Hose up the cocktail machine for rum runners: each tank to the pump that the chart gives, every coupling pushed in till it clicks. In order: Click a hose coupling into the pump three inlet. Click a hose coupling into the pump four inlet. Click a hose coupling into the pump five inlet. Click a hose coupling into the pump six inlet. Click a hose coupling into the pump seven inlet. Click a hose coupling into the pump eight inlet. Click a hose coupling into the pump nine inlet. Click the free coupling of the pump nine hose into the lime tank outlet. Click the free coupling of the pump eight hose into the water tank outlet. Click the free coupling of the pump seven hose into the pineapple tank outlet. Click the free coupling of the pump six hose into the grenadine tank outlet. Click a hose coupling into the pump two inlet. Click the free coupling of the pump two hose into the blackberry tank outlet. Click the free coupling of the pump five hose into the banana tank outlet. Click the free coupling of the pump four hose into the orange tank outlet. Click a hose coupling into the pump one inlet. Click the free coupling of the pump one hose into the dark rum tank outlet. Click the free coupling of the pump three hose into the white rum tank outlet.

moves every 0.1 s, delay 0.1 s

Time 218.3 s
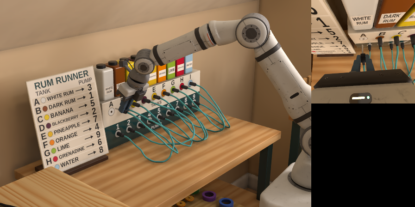C520 R468655659463587533566500575014e574574616

R496507503
hold
hold
hold
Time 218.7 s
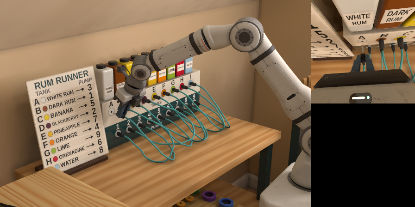C520 R466660662463587533566500575014e571576617

hold
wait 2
R499499503
R496498505
R494499507
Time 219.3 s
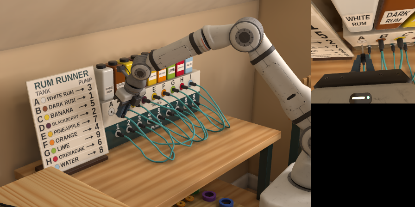C520 R466659662463587533566500575014e571576617

R492500508
R491500509
R491499509
R491500509501501500500
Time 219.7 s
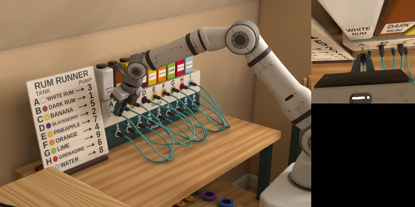C520 R463659665463587533566500575014e568579619

R488500511501501501500
R489500511
R487500513
hold
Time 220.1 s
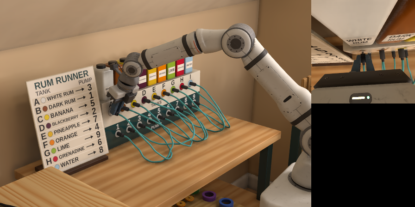C520 R459659668464587533567500574014e565582621

hold
R498500503
R501500500
hold
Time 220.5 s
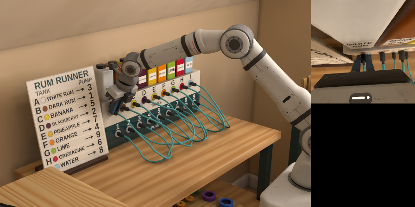C520 R459659669464587533567500574014e564583621

hold
hold
R501500500500500500510
R501500500500500500509
hold
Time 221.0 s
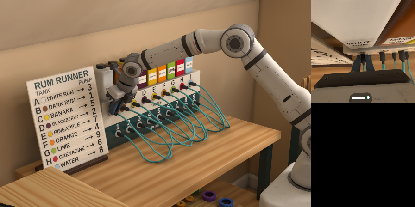C520 R459659669463587533567500575017e565582621

hold
R502494498
R505484495
R512473491
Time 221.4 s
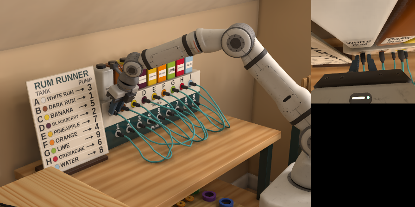C520 R460658668463587533567500574023e565582621

R519467488
R530465485
R542467483
R551471482
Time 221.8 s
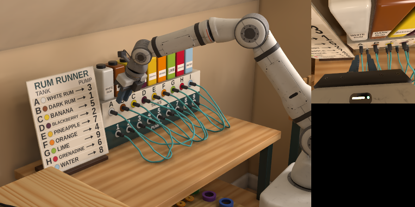C520 R470645663463587533567500575023e575573617

R555476482
R555480482
R554482483
R548485485
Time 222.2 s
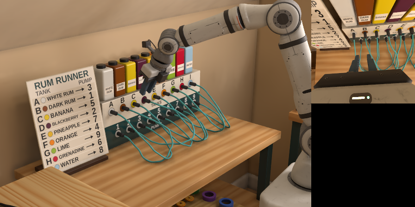C520 R492635655462586533567500575023e597561610

R540487488
R529491491
R521494493
R512497496
